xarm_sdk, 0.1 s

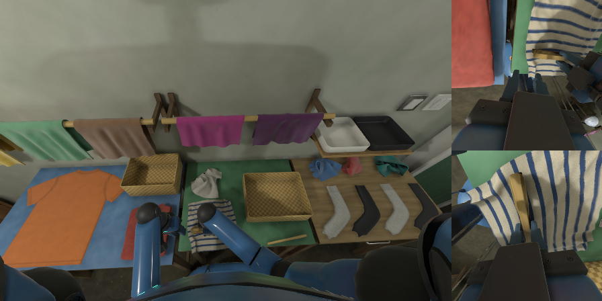R 329 56 809, 0 1 -100, 100 0 0, 19. L 304 187 882, -5 -26 -97, 1 -97 26, 33. Base. Head -3 52. Camera 106 -4 1684, 62 -3 -78, -5 -100 0
right.set_servo_cartesian([328.8, 55.9, 809.4, 179.9, -0.3, 89.8])
right.set_gripper_position(171)
left.set_servo_cartesian([303.6, 186.8, 881.7, 165.1, 2.8, -0.2])
left.set_gripper_position(294)
base.move(0.0, 0.0, 0.0)
head.move(-3.0, 51.6)

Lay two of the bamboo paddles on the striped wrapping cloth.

right.set_servo_cartesian([328.8, 56.3, 808.9, 179.8, -0.3, 89.8])
right.set_gripper_position(259)
base.move(-0.1, 0.0, 0.0)
